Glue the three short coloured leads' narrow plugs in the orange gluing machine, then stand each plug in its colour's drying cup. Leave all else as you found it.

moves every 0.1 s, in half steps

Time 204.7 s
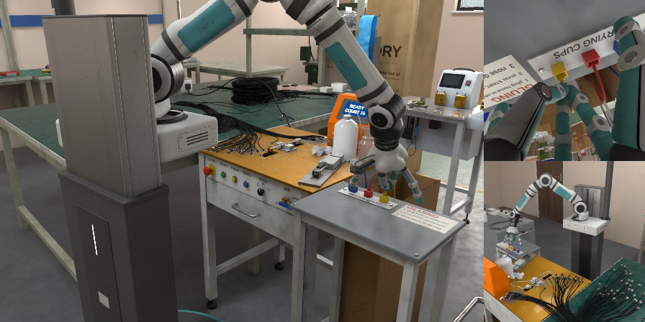C519 R593609509522591535547459578000t500496646i589471645m505505649r494503650l411471645e511478496

R494528501
R494530501
R492532499
R490530499t500529474r524472472
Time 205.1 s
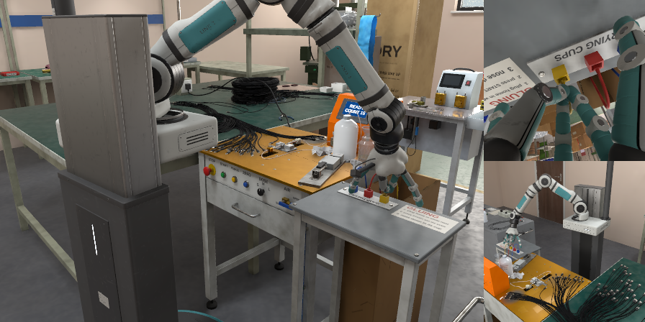C519 R594611509522591535547458578000t500499644i589471645m504506650r494505650l411471645e512479496

R488530497t500528475
R488530499
hold
hold
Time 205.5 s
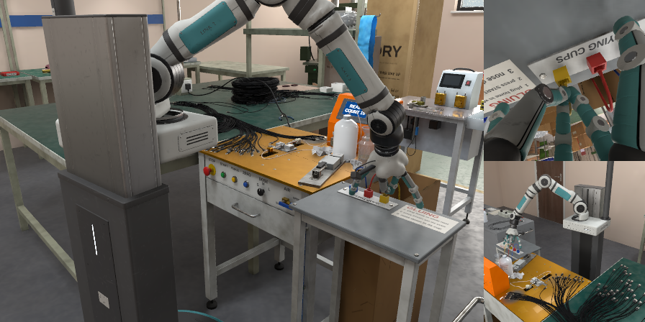C519 R594612509522591535547458578000t500501643i589471645m504507650r493505650l411471645e512480496

hold
Rt500525477
hold
hold
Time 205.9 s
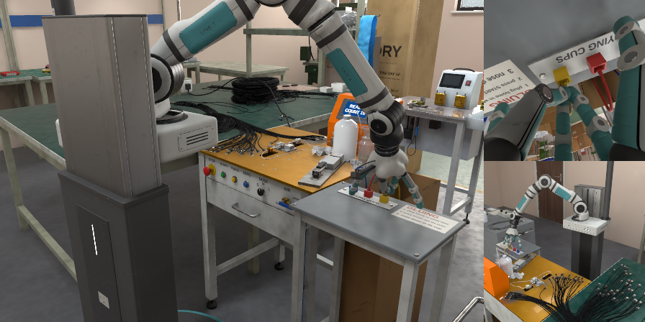C519 R594612509522591535547458578000t500501643i589471645m504507650r493505650l411471645e512480496

R486522499t500522480i502500499m481472476r522473475l499500499
R486516499t500507492i510497495m491486487r512487487l490497494
R486512499t500483502i513496492m505505497r499506495l487496492
R488506497t500475505i516495489m508509497r493514497l482494489
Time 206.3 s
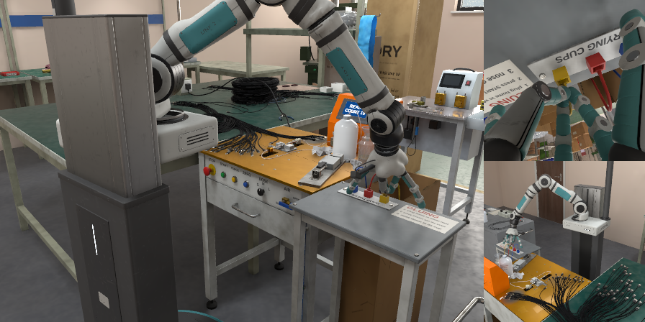C519 R593612509522591535547458578000t500499641i597468641m505510648r493508649l403469641e512479496

R490504497t500476505i514496490m512512498r491515497l485495489
R492504499t500481505i511497491m512510499r493513498l489497491
Rt500495501i506498495m506505500r497506500
Rm501501501r500501501
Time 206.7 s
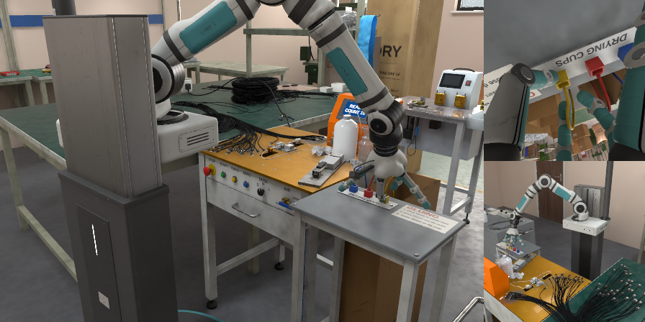C519 R592612509521591535547459578037t500474647i611464631m516521646r485522646l388464630e512479496

Rt500502500i503499497m498499501r501498501
R496496500i501499498
R496492498m499499500
R495486494i502499498
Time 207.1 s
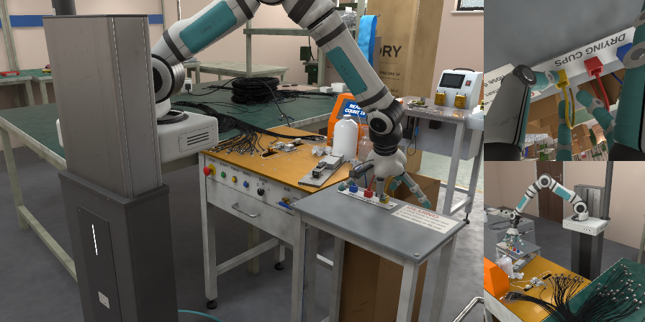C519 R592612509521591535547460578033t500476647i610464632m514520647r485520647l387464629e511479496

R493474491
R491466489
R486462485498502500500i501500499
R484460484496504504500t500498500m501501500r499501500
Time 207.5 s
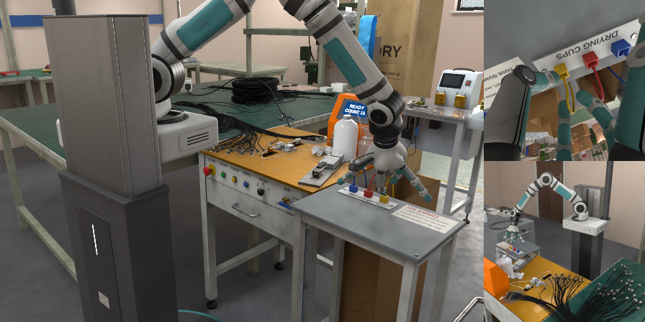C519 R591606506521592534548460578033t500476647i613463629m515520647r485520647l387464629e508475495

R482460484491508507500t500495500m503504500r497504500
R478462484487512511500t500492500i502500498m505506500r495507500
R476464486484516516500t500490500m506508500r494509500
R476468486480518518500t500489500m506509500r493509500
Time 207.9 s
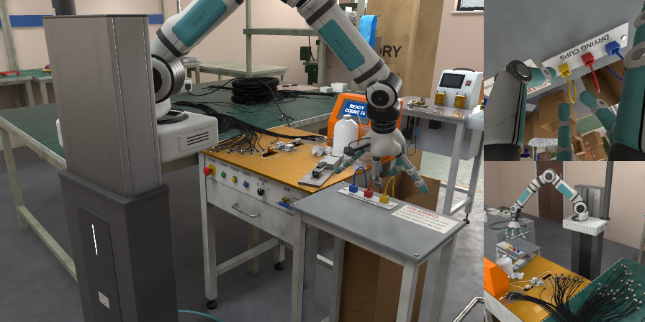C519 R587598503516596525557471577048t500468647i611464631m519525646r481526646l387464629e502469497

R474470487478518518500t500489500i503499497m507510500r493509500
R474468485478518516500t500489499m507510500r493509500
R476470486480518516500t500489500m507510500r493509500
R480474486483518514500t500489500i502499498m507509500r493510500
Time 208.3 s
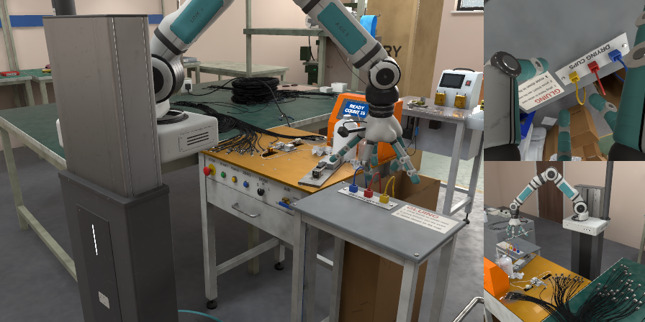C519 R581592499506600508570490571076t500453647i612464630m527537647r473537647l387464629e499465501

R485482490487512511500t500489500m507509500r493510500
R489486493491508507500t500489500m507509500r493510500
Rt500489500i500500499m507510500r494509500
Rt500489500m507510500r494509500
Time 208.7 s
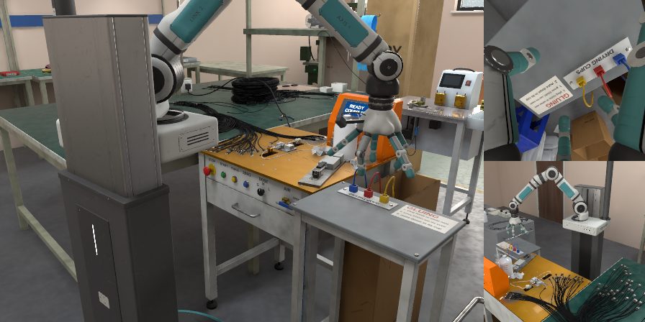C519 R579589497501600500575499566105t500439647i613463629m535548647r465549647l387464629e498464502

Rt500489500m507510500r493509500
Rt500489500i502499498m507509500r493509500
Rt500489500i502499498m506509500r493509500
Rt500489500m506509500r493509500
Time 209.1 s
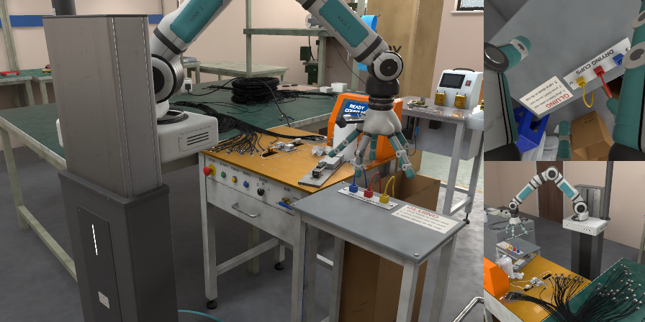C519 R579589497501600500575499567133t500425647i610464632m544560647r456560647l387464629e498464502

Rt500488500i504499496m506509500r493509500
Rt500490500m507509500r494509500
Rt500493500m505507500r495507500
hold
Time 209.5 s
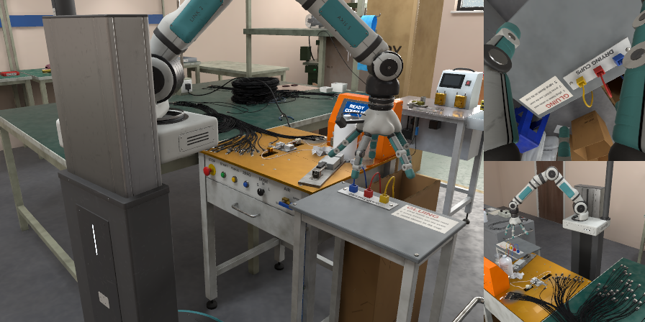C519 R579589497501600500575499567158t500411647i610464631m552572647r448572647l387464629e498464502

hold
hold
hold
hold
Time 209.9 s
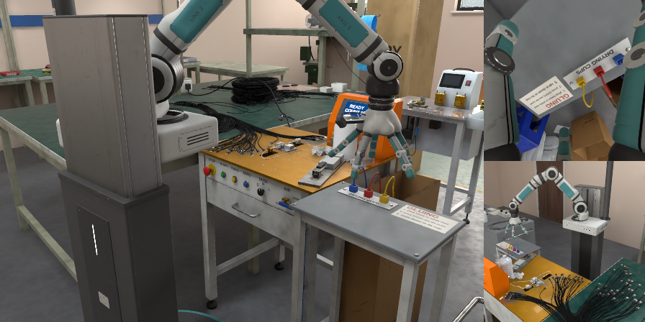C519 R579589497501600500575499567158t500410647i611464631m553573647r447573647l387464629e498464502

hold
hold
hold
hold
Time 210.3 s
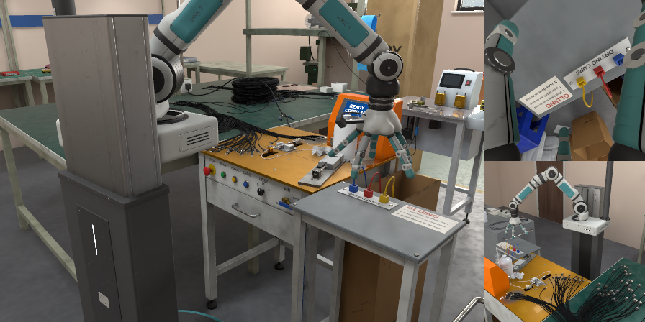C519 R579589497501600500575499567158t500410647i611464631m553573647r447573647l387464629e498464502

done
